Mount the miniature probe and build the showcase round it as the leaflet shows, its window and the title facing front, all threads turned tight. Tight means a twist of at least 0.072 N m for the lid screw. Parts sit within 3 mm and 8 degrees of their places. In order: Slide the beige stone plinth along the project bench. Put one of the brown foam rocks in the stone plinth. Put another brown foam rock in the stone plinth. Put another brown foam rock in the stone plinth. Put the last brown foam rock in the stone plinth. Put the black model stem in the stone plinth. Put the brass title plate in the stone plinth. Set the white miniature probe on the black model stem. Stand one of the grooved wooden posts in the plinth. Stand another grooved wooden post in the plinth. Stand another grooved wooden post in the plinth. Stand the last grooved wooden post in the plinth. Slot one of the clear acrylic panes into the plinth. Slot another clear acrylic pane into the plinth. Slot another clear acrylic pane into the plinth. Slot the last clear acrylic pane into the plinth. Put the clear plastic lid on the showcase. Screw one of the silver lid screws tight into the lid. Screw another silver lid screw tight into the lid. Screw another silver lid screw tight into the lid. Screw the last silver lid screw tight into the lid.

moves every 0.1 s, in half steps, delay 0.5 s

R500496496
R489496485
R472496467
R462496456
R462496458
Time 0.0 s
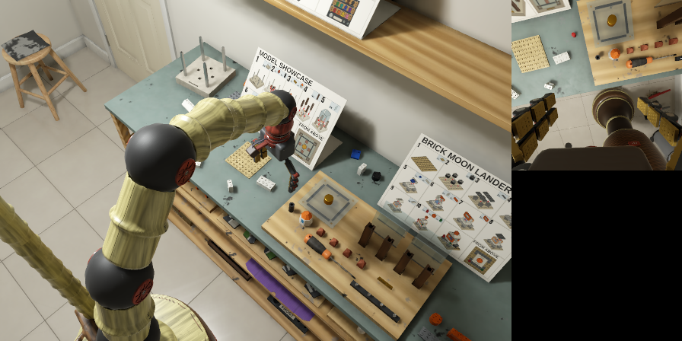C554 R509750431500600500561500421132e456631353

R471498469
R485498481
R494496492
hold
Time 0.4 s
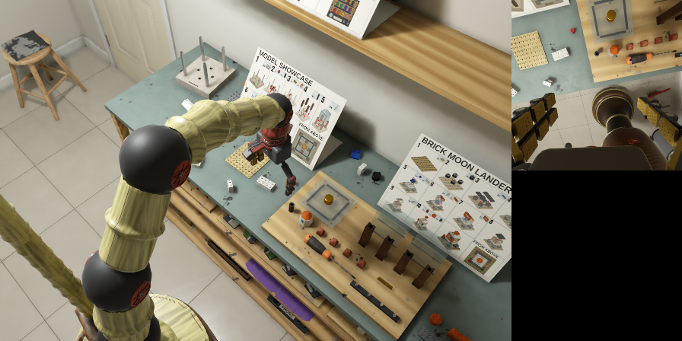C554 R504750426500600500561500421132e452629349

hold
hold
hold
hold
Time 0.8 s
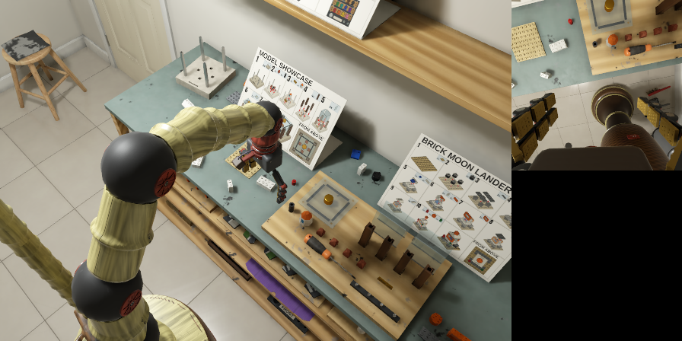C554 R500750422500600500561500421132e450627346

R498494494
hold
hold
R500496496
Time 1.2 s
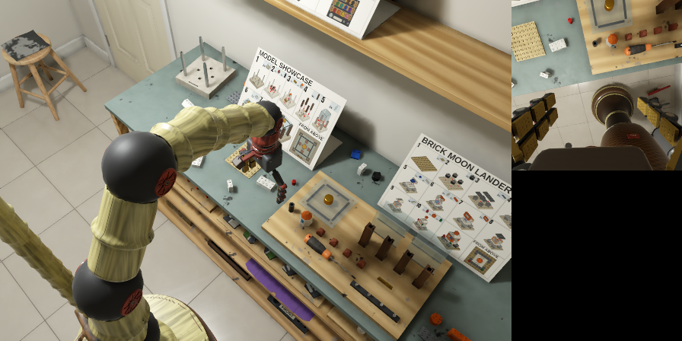C554 R500750421500600500561500421132e450627346

hold
hold
B501503500
B503509500
B506517500
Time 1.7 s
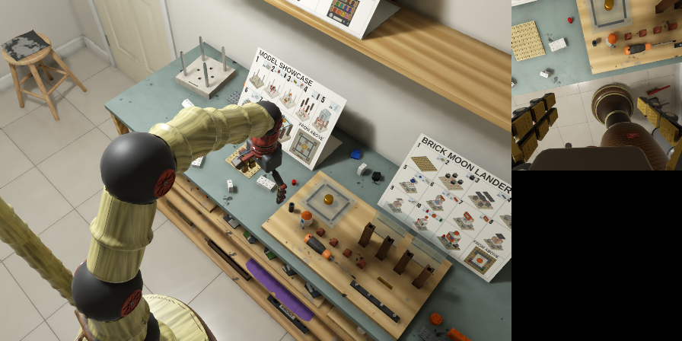C554 R500750421500600500561500421132e450627345

B510526500
B513535500
B516542500
B518549500
B520555501
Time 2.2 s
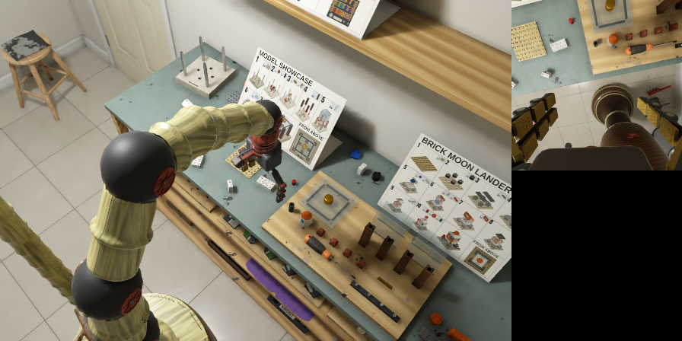C554 R499749424500600500561500421132e449627349

B521560501
B523564501
B524567500
B525568500
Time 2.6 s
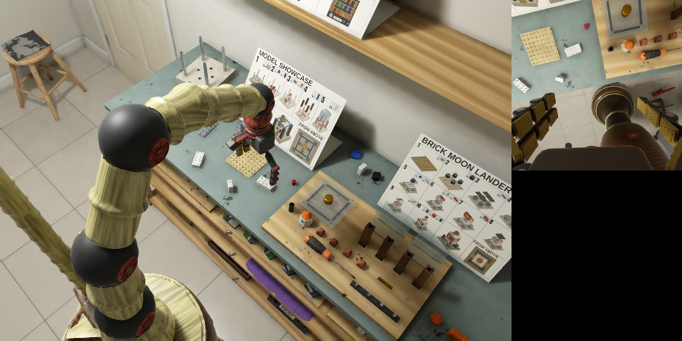C554 R494750442500600500561500421132e444627366

B525568500
B525568501
B524567501
B523563500
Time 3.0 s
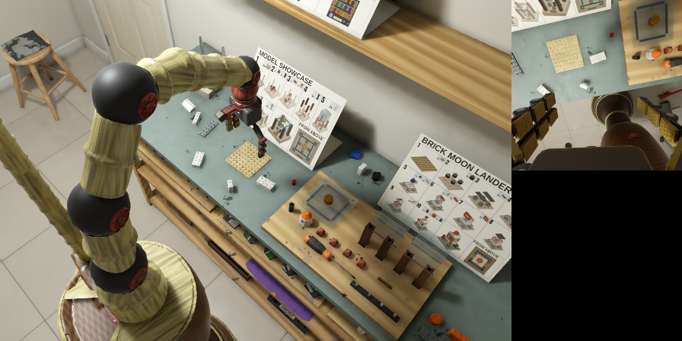C554 R485750468500600500561500421132e435627393

B522559500
B520554500
B517548500
B515541500
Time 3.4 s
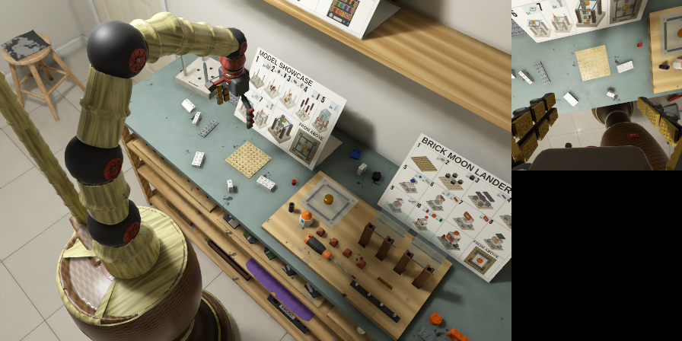C554 R476750497500600500561500421132e426627421

B512534501
B509525501
B506516500
B503508500
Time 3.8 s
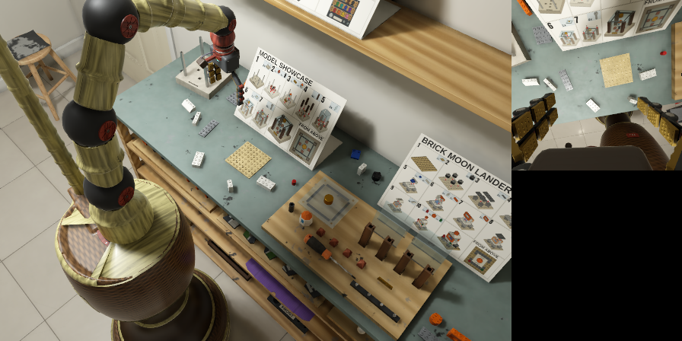C554 R469750521500600499561500421132e419627444

hold
hold
hold
hold
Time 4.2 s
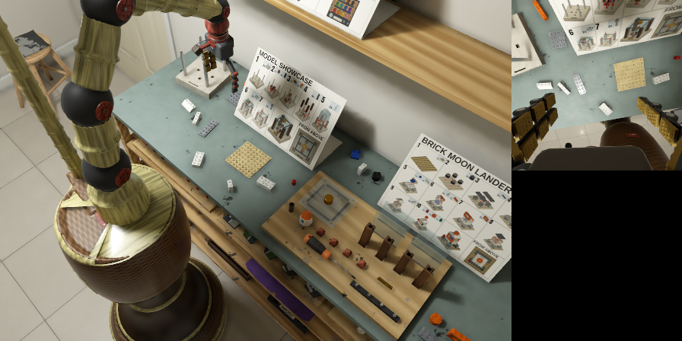C554 R465750532500600499561499421132e415626455

hold
R500504498e504510506
R500518494e504526506
R498536494e506542506
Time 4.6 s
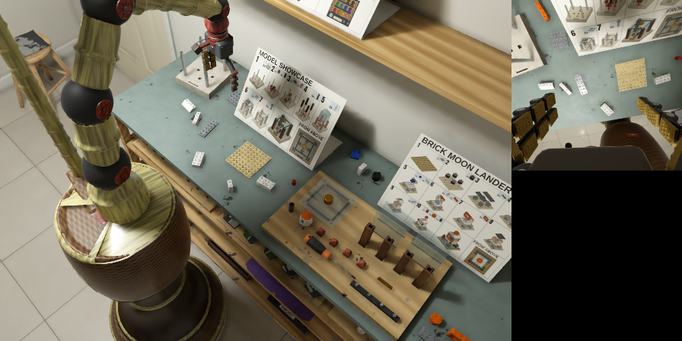C554 R465749532500600500561500421132e415627456

R498548496e506550510
R500550498e508550510
R500544498e506548508
R500532498e502544504
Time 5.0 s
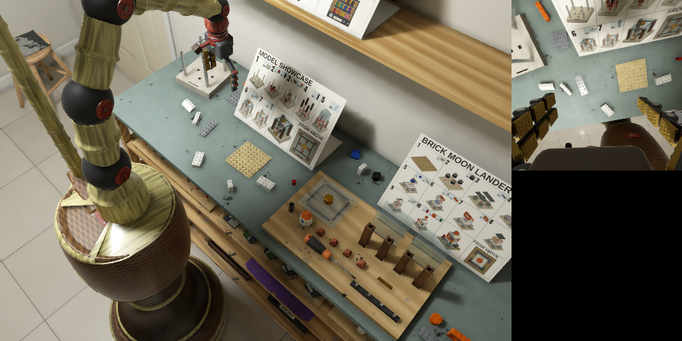C554 R465751532500600500561500421132e415629456

R500514496e500532502
hold
hold
hold
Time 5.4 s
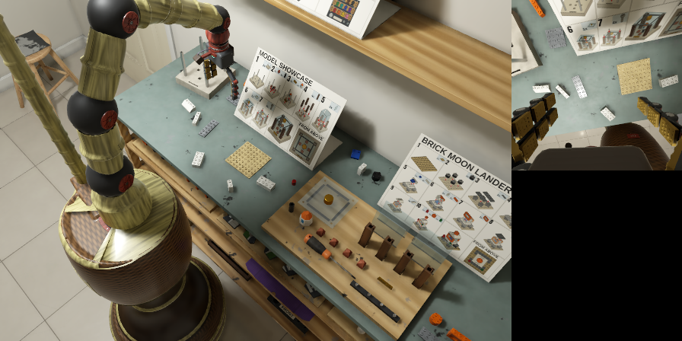C554 R465762532500600500561500421132e415638457

R498500498
R498500500500500500478
R491498520
R482498547500498500500
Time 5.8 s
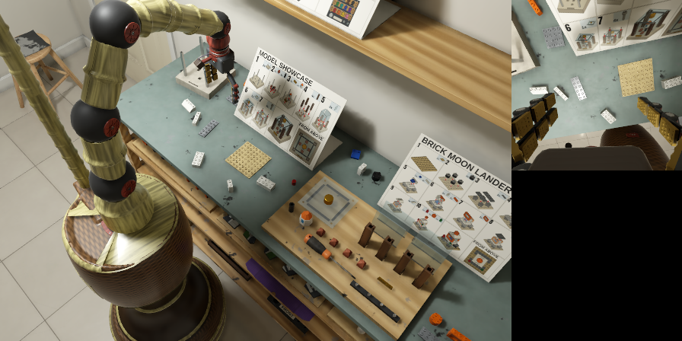C554 R465764532500600500561500421132e415642456

R470498579500494502500
R463500600500494502500
R459500612500492502500
R459500614500492502500
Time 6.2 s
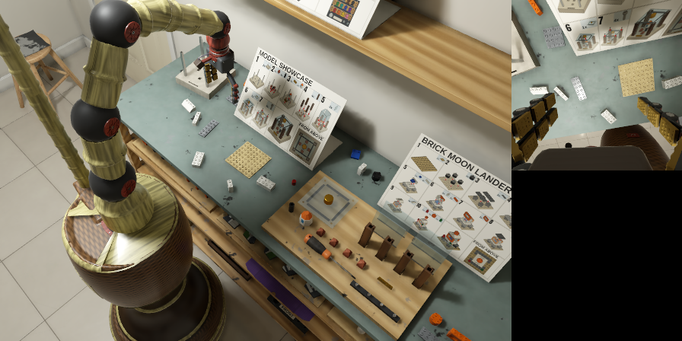C554 R464765534500600500561500421132e415642457

R459500612500492502500
R459504612502492502500
R459506612502490502500
R459508612502492502500
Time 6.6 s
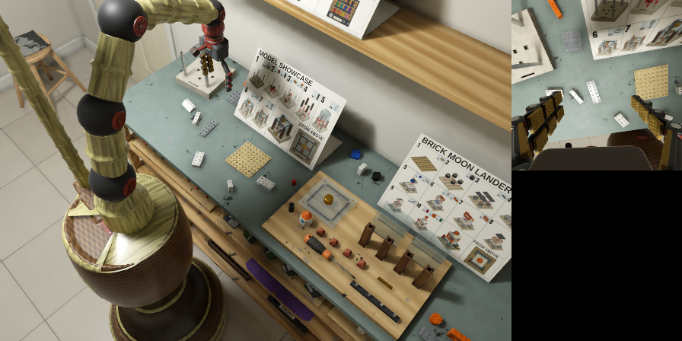C554 R457765554499600498564499424110e416648471

R459510612502492502500
R459514610500492502500
R461522604500492502500
R463530596502492502500
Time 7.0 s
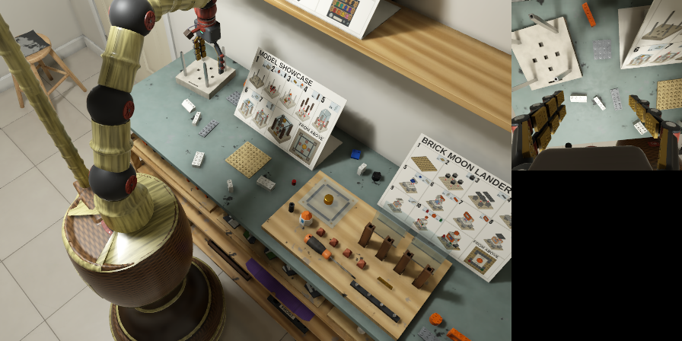C554 R449766578498600497569499428110e416658488

R473536571
R482536541
R493526516502498500500
R498516502
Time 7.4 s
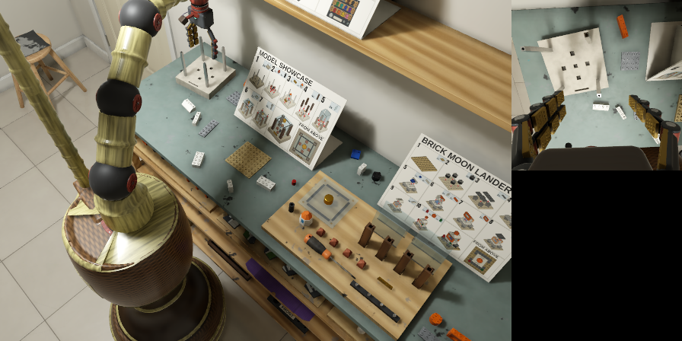C554 R440770602497600495573499432110e415674506

hold
hold
R500496496502500500500
hold
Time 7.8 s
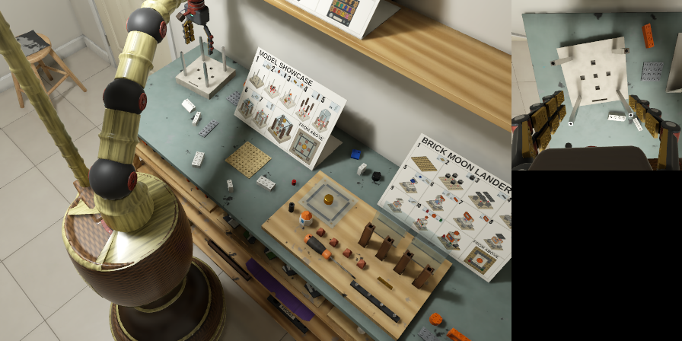C554 R436778613497600495575499434110e414686515

hold
R500524496
R498554494
R498580490
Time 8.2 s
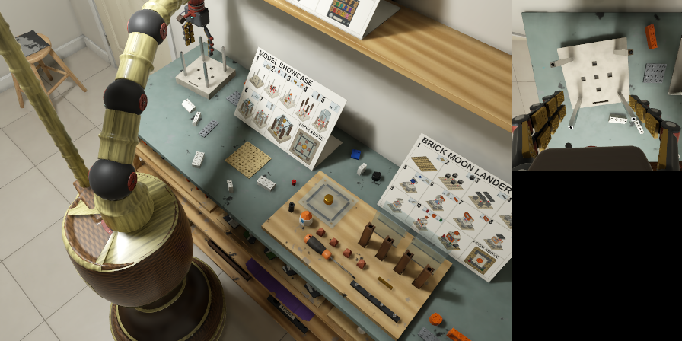C554 R436779613497600496575500434110e414687515

R498582490
R497582486
R495574486
R487554477
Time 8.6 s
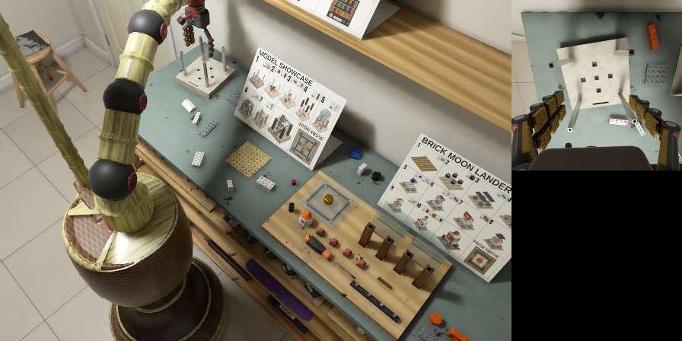C554 R436785613497600496575500434110e415688516

R481532469
R478508465
R480498467
R481494469
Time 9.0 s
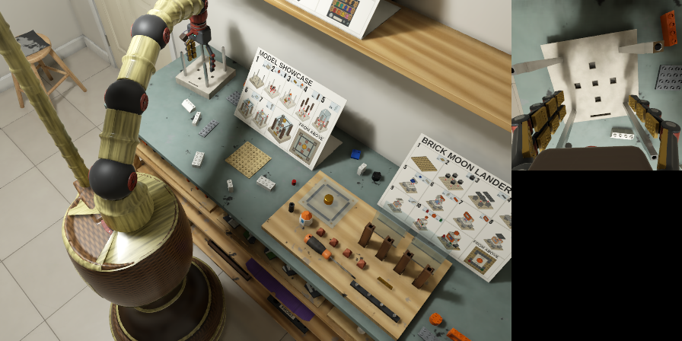C554 R436802611497600496575500434110e415694518

R476496463
R470496455
R470496453
R474496459
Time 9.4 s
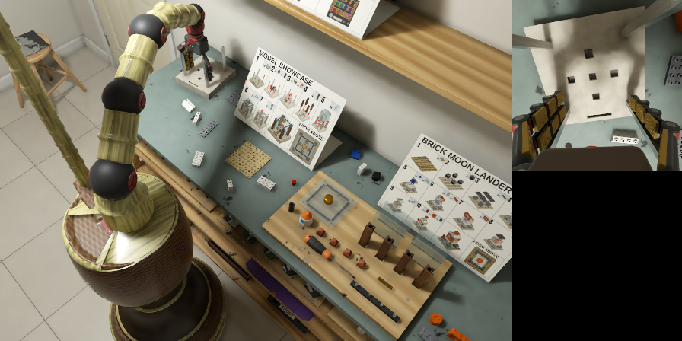C554 R432807606497600497575500434109e413689516

R478498465
R483498475
hold
hold
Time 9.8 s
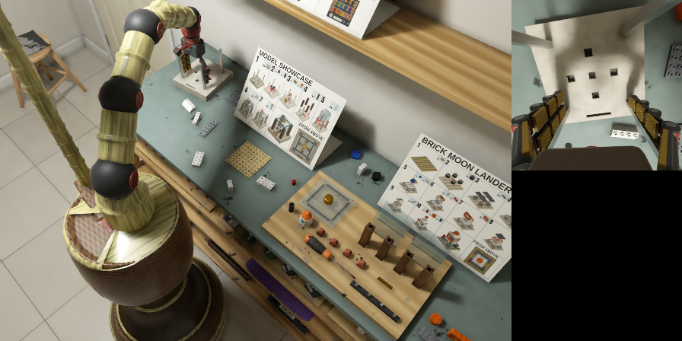C554 R428807601498600498575500434109e411684512

R502468500496500502490
R514436511496500502490
R535400518498500502460
R558396509500500502460
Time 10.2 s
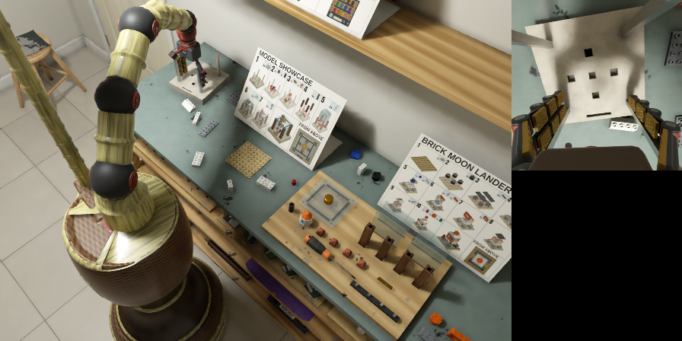C554 R426807598498600498575500434109e410681510

R577406480500502500460
R585422446500502500460
R586438420500502500460
R582450406500500498460
